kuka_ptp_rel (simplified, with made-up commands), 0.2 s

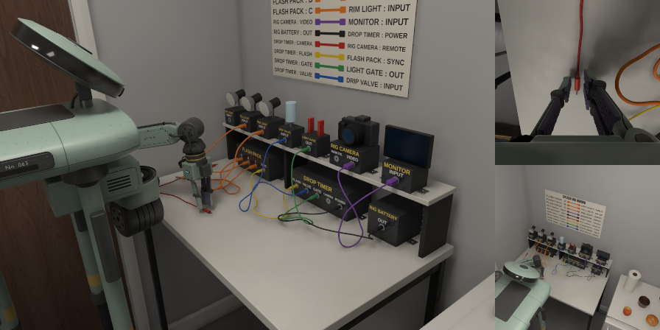R joints -100 100 63 140 -119 -95 30, 474 105 35, 2 -8 -100, 97 25 0, 22. Torso joints 574. Base. Camera -32 -965 630, 50 78 -37, 83 -56 -6

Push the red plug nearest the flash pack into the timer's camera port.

PTP_REL {A1 -0.08, A2 2.66, A3 -4.82, A4 -3.98, A5 -4.78, A6 -2.51, A7 -0.43}
SET_torso({t1 -0.9})
